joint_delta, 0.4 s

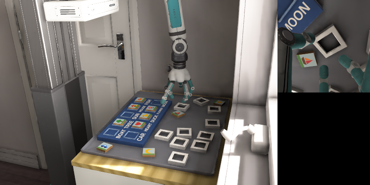R joints -16 72 100 -1 8 24, 489 120 66, 0 0 -100, 99 -14 0, 57, tips 0 -36 147, 113 -37 129, 21 30 147, -21 30 147, -113 -36 129. Torso joints 936. Camera 790 -1118 612, -35 86 -37, 93 36 -6

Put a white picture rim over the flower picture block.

R500517466523514485501t500499500i500500500m500500500r500500500l500500500
